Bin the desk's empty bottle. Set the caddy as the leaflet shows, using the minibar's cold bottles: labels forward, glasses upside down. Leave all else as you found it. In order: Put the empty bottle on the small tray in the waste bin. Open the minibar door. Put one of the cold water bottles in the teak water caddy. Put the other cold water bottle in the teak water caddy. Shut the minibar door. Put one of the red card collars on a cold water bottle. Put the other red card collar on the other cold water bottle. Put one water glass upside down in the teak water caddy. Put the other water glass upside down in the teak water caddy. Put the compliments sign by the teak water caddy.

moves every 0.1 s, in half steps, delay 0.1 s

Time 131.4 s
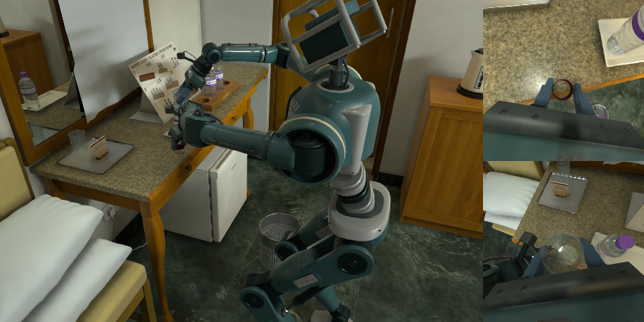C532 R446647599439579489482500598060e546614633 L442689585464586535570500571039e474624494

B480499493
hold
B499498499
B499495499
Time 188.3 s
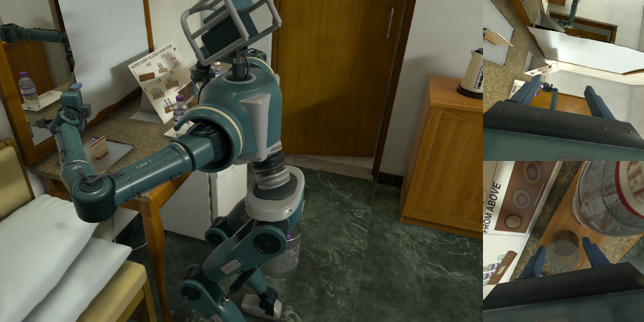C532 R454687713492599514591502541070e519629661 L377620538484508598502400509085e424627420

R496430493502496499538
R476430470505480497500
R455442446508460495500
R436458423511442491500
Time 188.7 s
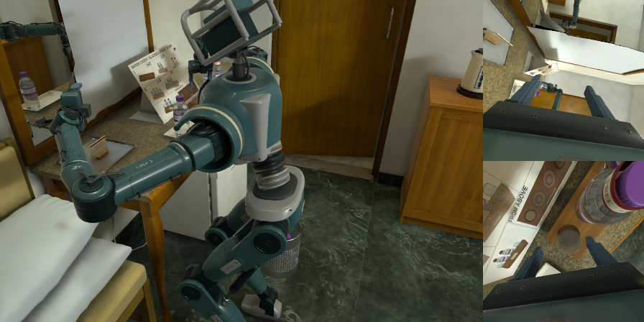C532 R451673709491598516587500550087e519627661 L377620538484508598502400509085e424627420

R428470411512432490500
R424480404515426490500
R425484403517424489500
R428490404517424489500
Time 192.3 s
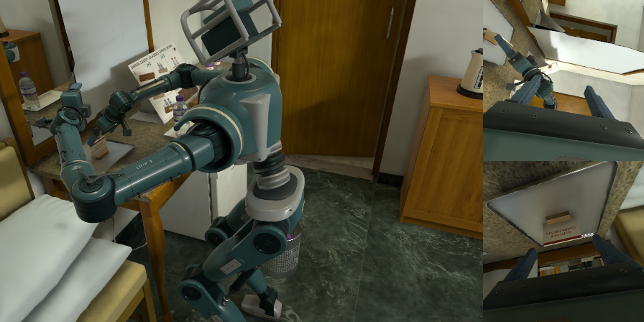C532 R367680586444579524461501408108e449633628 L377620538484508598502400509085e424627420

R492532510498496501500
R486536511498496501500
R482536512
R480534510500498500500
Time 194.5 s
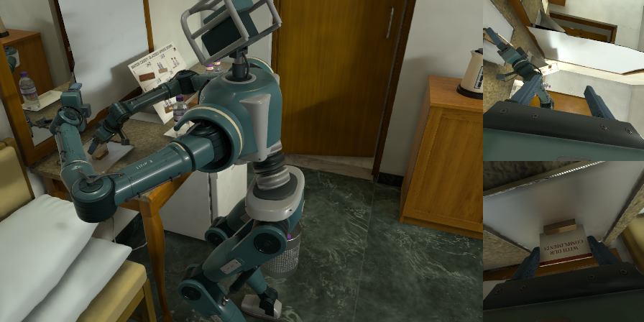C532 R362693589442579522464500407089e449639626 L377620538484508598502400509085e424627420

R500476500
R500460500
R503450505e503470512
R515438524498500508500e522464538
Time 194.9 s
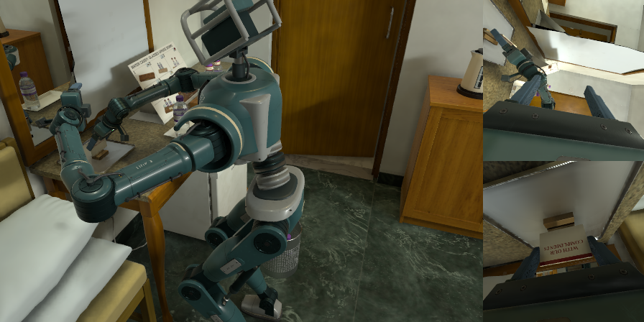C532 R362687589442579522465500406089e449637627 L377620538484508598502400509085e424627420

R530432547498500516500e544472560
R548430567497502521500
R557428577497502525500
R568430582499502527500
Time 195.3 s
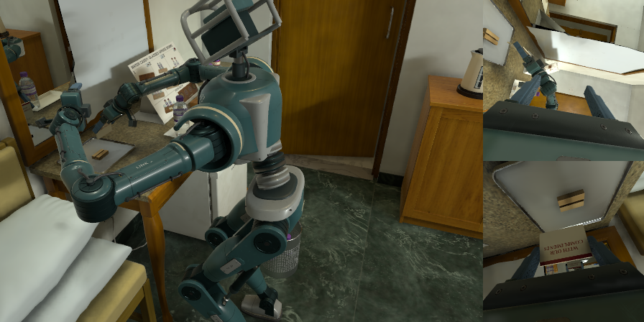C532 R369673600433572521464494407089e457631638 L377620538484508598502400509085e424627420

R572436582497502525500
R578442583499502524500
R582448583500502526500
R587452582502500525500
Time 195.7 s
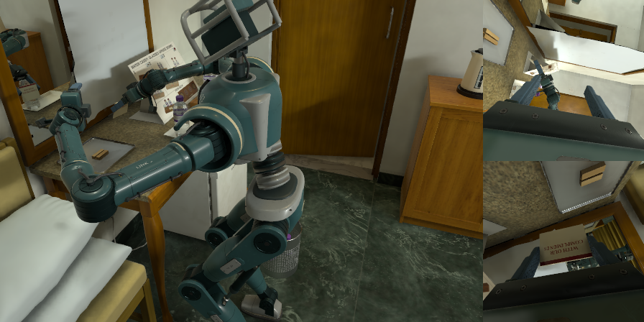C532 R384660617421558521465486407089e480628654 L377620538484508598502400508085e424627420

R589454583504500524500
R590460580505498523500
R593466581507498522500
R594472580508496519500
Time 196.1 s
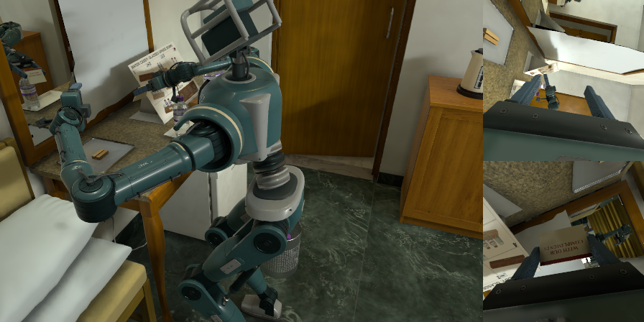C532 R403650634412543521469482407089e511625661 L377620538484508598502400508085e424627420

R597478580509496518500
R597486580511494514500e644476450
R598492582512494511500e633478438
R598498585513494508500
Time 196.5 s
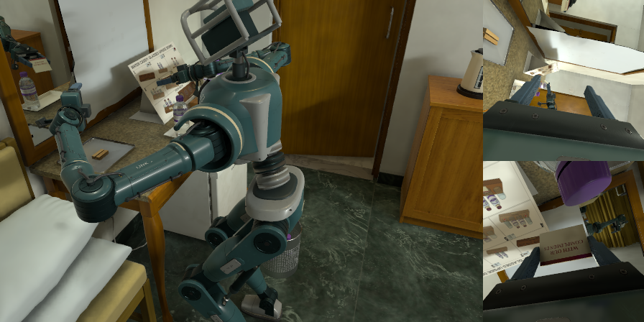C532 R422646651407530521474485405089e543619655 L377620538484508598502400508085e424627420

R596506583513492506500
R593512585513492501500
R591520586512492497500
R587528587512494492500
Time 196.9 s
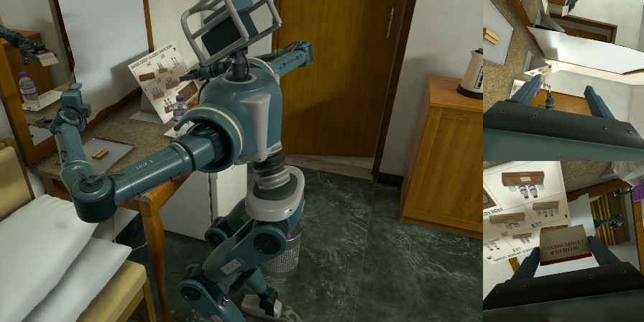C532 R442648669405526518479493402089e563615641 L377620538484508598502400509085e424627420

R584532589510494489500
R580538591507496486500
R577544593507498481500
R572550596504500476500
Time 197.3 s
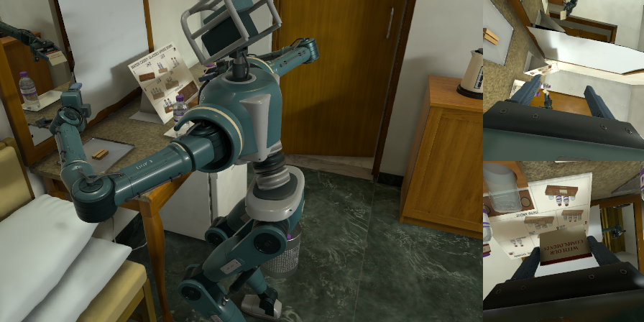C532 R459655688407532516483502401089e567610637 L377620538484508598502400509085e424627420

R567554600501502473500e460472531
R559556602498506471500
R556558605495510467500
R551560608491514463500
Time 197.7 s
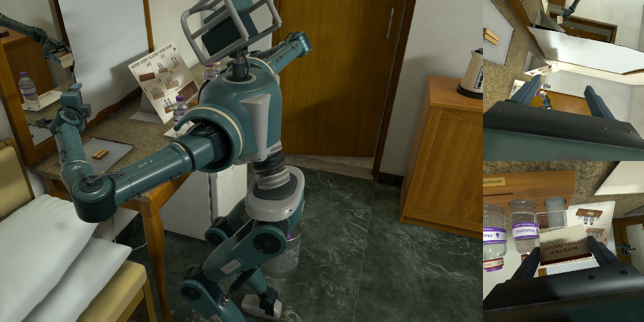C532 R473666709415550518482505402089e560606642 L377620538483508598502400509085e424627420

R545562609488518463500
R533558603486520464500
R523550590484522468500
R514536565486518475500
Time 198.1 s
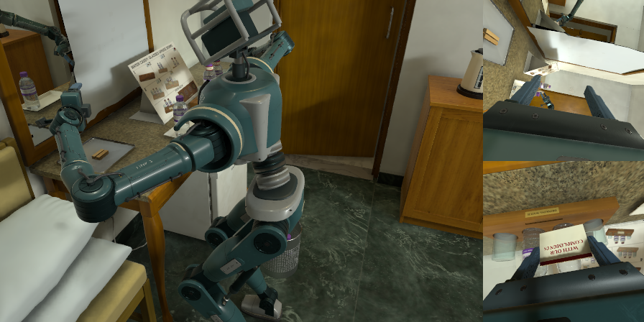C532 R481678730433571521472502404089e544608653 L377620538483508598502400509085e424627420

R507524541492514484500
R503508519497508492500
hold
hold
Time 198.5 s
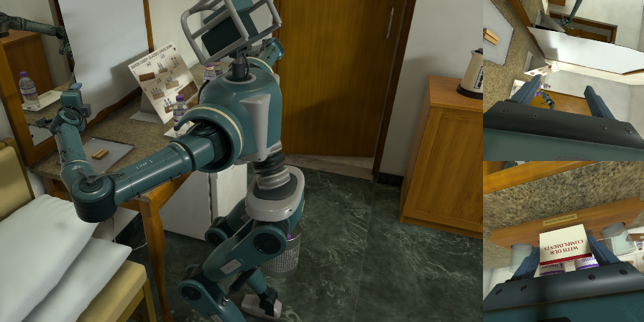C532 R482682738443579522465500406089e535616657 L377620538483508598502400509085e424627420

hold
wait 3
R493504504
R485506507
R477510508499502503500
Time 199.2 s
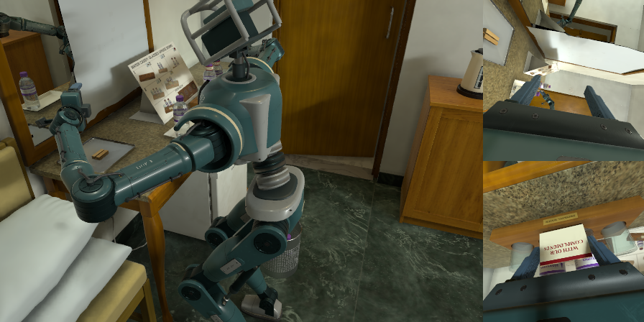C532 R481682738442579522465500406089e534616658 L377620538484508598502400509085e424627420

R477510508
R483512506501502502500
R491510504
R497508502
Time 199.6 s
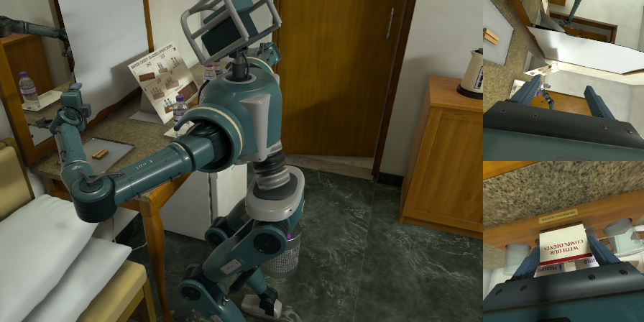C532 R477685740442578523464500407089e532620659 L377620538484508598502400509085e424627420

hold
hold
hold
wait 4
R502504499
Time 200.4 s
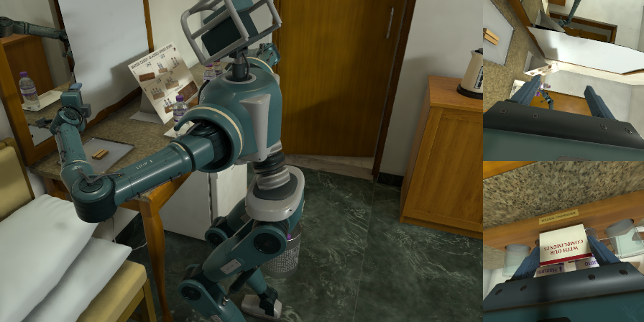C532 R477685740442578523464500407089e531621659 L377620538484508598502400509085e424627420

R502506499
R500510500
R500510500
R500512500
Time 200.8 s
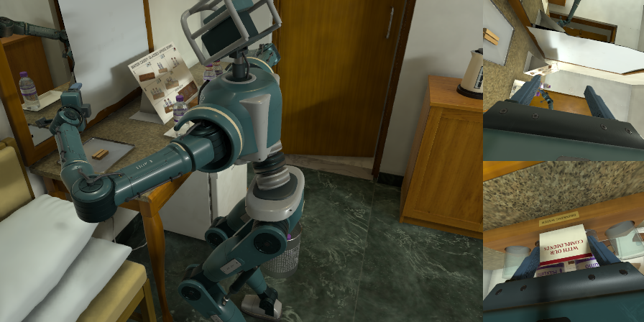C532 R477687740442578523464500407089e531622659 L377620538484508598502400509085e424627420

R500510500
R500510500
R500510500
R500510500
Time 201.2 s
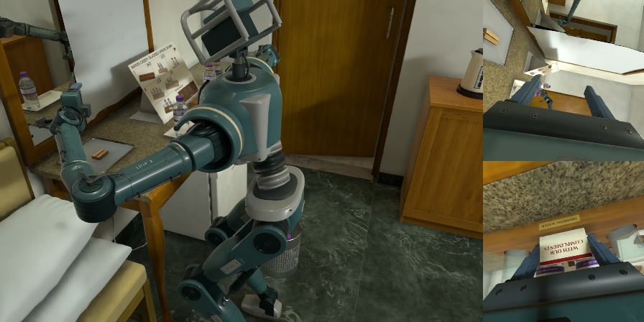C532 R477689740442578523464500407089e530623659 L377620538484508598502400509085e424627420

R500512500
R500510500
R500510500
R500510500
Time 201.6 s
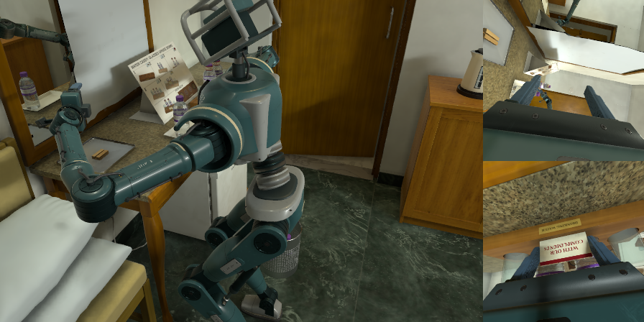C532 R477691740442578523463500407089e530624659 L377620538484508598502400509085e424627420

R500510500
R500512500
R500500500
hold
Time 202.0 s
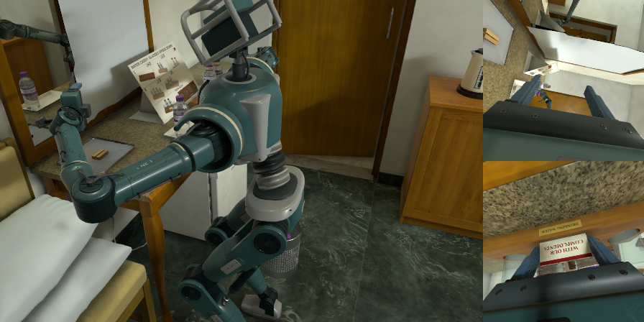C532 R477692740441577523463500407089e529625659 L377620537484508598502400508085e424627420

hold
hold
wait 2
R500502500500500500513
hold
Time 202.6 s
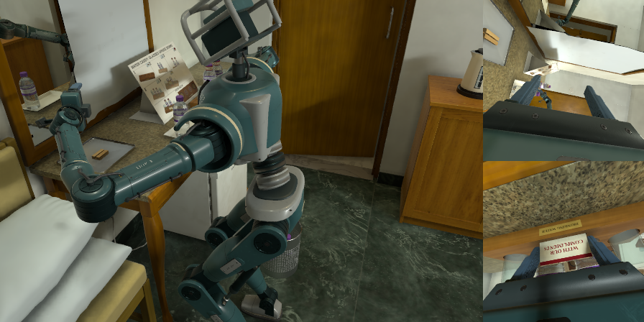C532 R477692740442578523463500407089e529624659 L377620538484508598502400509085e424627420

R500500500
hold
hold
hold
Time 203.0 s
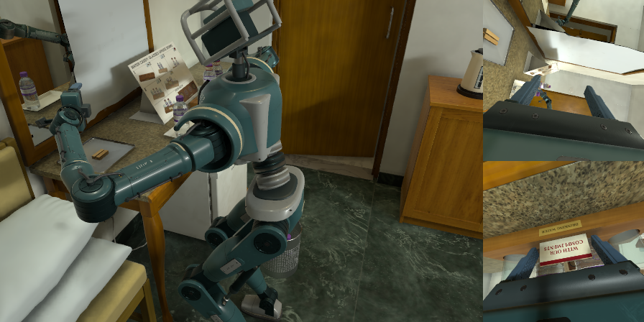C532 R477692740442578523463500407102e529625659 L377620538484508598502400509085e424627420

R509490496
R521478491
R538460485
R554450480
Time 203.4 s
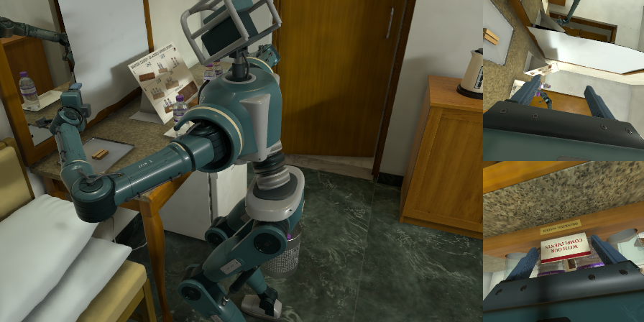C532 R479690739442578523463500407102e531621659 L377620538484508598502400509085e424627420

R578460473
R596480469500498500500
R604494469
R596498471
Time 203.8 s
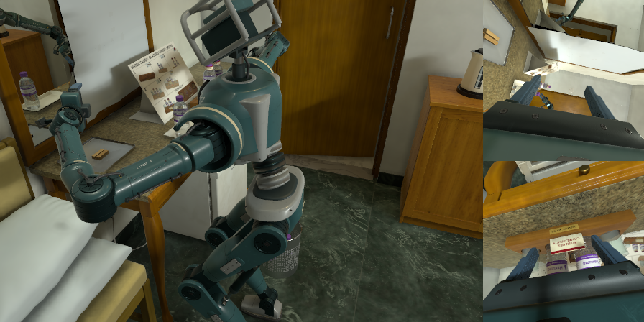C532 R495683734442578523463500407102e540608654 L377620538484508598502400508085e424627420

R570500479
R542500487
R520502494
hold
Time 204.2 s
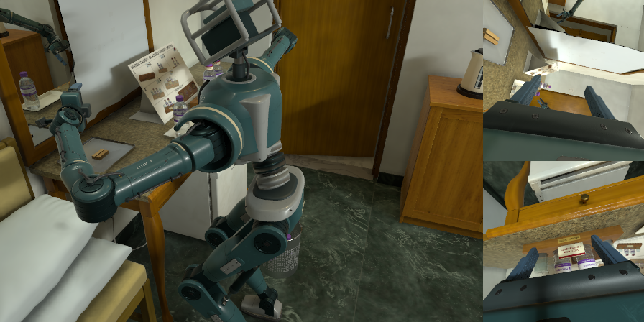C532 R510682729442578523463500407102e546604651 L377620538484508598502400509085e424627420

hold
hold
hold
hold
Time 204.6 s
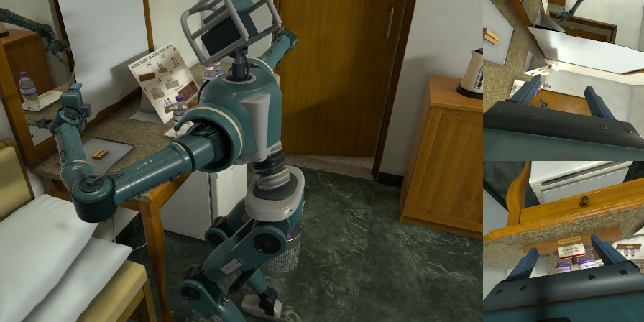C532 R511682729442578523464500407102e547604651 L377620538484508598502400509085e424627420

hold
hold
hold
hold
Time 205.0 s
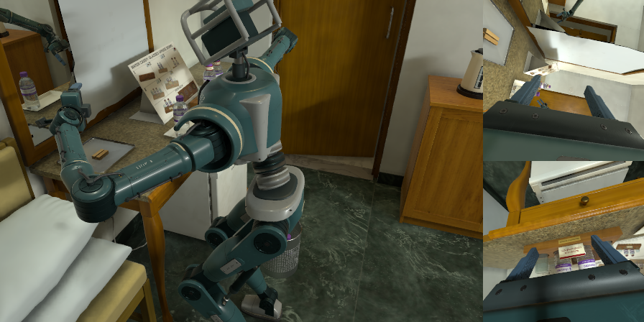C532 R511682729442578523464500407102e547604651 L377620538484508598502400509085e424627420

done
